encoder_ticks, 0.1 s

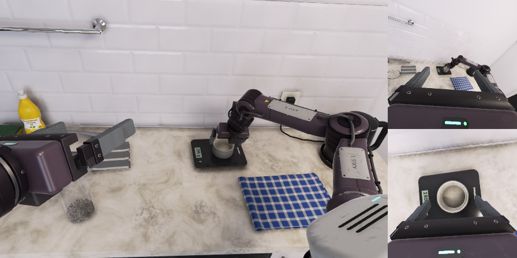R joints 109 68 -120 75 -61 -5 -41, 577 -555 91, 34 -21 -91, -67 -74 -8, 110. L joints 100 49 -35 106 -68 26 -56, 436 50 592, 31 -91 -27, -87 -39 32, 110. Torso joints 778. Camera 147 181 843, 49 -60 -64, -74 -67 5
3290,2826,678,2898,1358,1994,1586,110,3183,2607,1647,3251,1274,2349,1415,110,778

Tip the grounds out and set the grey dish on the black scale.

3348,2859,703,2951,1278,1973,1593,110,3183,2607,1646,3250,1274,2349,1414,110,778
